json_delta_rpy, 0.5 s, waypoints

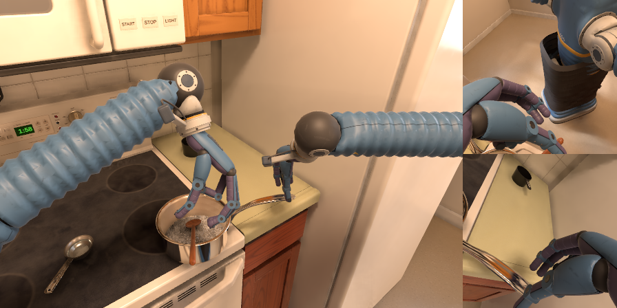R 580 271 156, 1 -3 -100, 96 30 0, 46, tips 15 12 144, 23 73 142, 6 74 142, -11 73 137. L 351 441 253, -50 23 -83, -8 95 31, 44, tips 15 -12 144, 23 -71 142, 6 -71 142, -9 -31 70. Camera -33 323 631, 84 12 -53, 15 -99 1

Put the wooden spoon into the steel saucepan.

{"right": {"position": {"x": -14.2, "y": -12.3, "z": 76.8}, "grip": 0.49, "thumb": {"thumb_x": -0.1, "thumb_y": -7.0, "thumb_z": -0.6}, "index": {"index_x": 0.0, "index_y": 4.8, "index_z": 0.0}, "middle": {"middle_x": 0.0, "middle_y": 4.0, "middle_z": 0.0}, "ring": {"ring_x": 0.0, "ring_y": 5.5, "ring_z": 0.2}}, "left": {"position": {"x": -0.5, "y": -0.3, "z": 0.2}, "rotation": {"roll": 0.0, "pitch": 0.3, "yaw": 0.0}, "thumb": {"thumb_x": 0.1, "thumb_y": 0.2, "thumb_z": 0.0}, "index": {"index_x": 0.0, "index_y": -0.3, "index_z": -0.4}, "middle": {"middle_x": 0.0, "middle_y": -0.2, "middle_z": 0.0}, "ring": {"ring_x": 0.0, "ring_y": 0.0, "ring_z": 0.1}}}
